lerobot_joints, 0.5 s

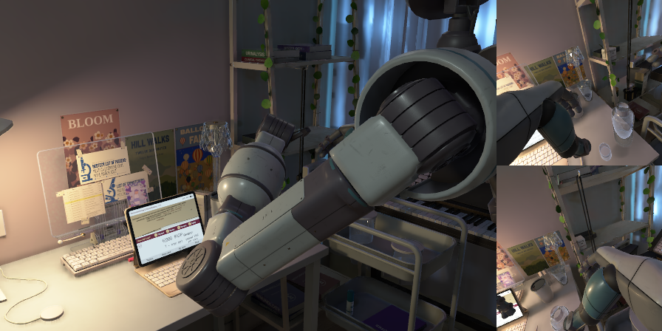R joints 19 79 -12 134 -152 45 -64, 615 -310 1037, 42 60 -68, 83 -56 1, 100, tips 22 -2 153, 30 119 155, 6 119 154. L joints 62 24 -49 119 26 -84 57, 655 -73 984, 5 -28 -96, -98 17 -10, 63, tips 21 -16 153, 30 -100 155, 6 -101 155. Torso joints 493. Camera -278 913 1459, 69 -66 -29, -70 -72 0
{"right_j1.pos": 18.6, "right_j2.pos": 79.3, "right_j3.pos": -11.6, "right_j4.pos": 134.1, "right_j5.pos": -151.7, "right_j6.pos": 44.9, "right_j7.pos": -64.1, "right_grip.pos": 84, "right_thumb_x.pos": 21.7, "right_thumb_y.pos": -2.0, "right_thumb_z.pos": 153.1, "right_index_x.pos": 29.8, "right_index_y.pos": 118.6, "right_index_z.pos": 154.7, "right_middle_x.pos": 5.9, "right_middle_y.pos": 118.6, "right_middle_z.pos": 154.5, "left_j1.pos": 62.1, "left_j2.pos": 24.3, "left_j3.pos": -49.5, "left_j4.pos": 119.2, "left_j5.pos": 26.0, "left_j6.pos": -83.8, "left_j7.pos": 57.1, "left_grip.pos": 53, "left_thumb_x.pos": 21.2, "left_thumb_y.pos": -16.3, "left_thumb_z.pos": 153.2, "left_index_x.pos": 30.1, "left_index_y.pos": -99.5, "left_index_z.pos": 154.8, "left_middle_x.pos": 5.9, "left_middle_y.pos": -100.6, "left_middle_z.pos": 154.8, "t1.pos": 492.9}

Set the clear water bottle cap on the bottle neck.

{"right_j1.pos": 16.4, "right_j2.pos": 63.9, "right_j3.pos": -17.3, "right_j4.pos": 127.6, "right_j5.pos": -163.2, "right_j6.pos": 43.3, "right_j7.pos": -71.1, "right_grip.pos": 84, "right_thumb_x.pos": 21.7, "right_thumb_y.pos": -2.0, "right_thumb_z.pos": 153.0, "right_index_x.pos": 29.8, "right_index_y.pos": 118.4, "right_index_z.pos": 153.9, "right_middle_x.pos": 5.8, "right_middle_y.pos": 118.7, "right_middle_z.pos": 154.5, "left_j1.pos": 62.1, "left_j2.pos": 17.7, "left_j3.pos": -59.5, "left_j4.pos": 108.8, "left_j5.pos": 16.4, "left_j6.pos": -86.8, "left_j7.pos": 55.7, "left_grip.pos": 54, "left_thumb_x.pos": 21.3, "left_thumb_y.pos": -15.9, "left_thumb_z.pos": 153.2, "left_index_x.pos": 29.7, "left_index_y.pos": -99.9, "left_index_z.pos": 155.2, "left_middle_x.pos": 6.0, "left_middle_y.pos": -100.3, "left_middle_z.pos": 155.3, "t1.pos": 492.4}
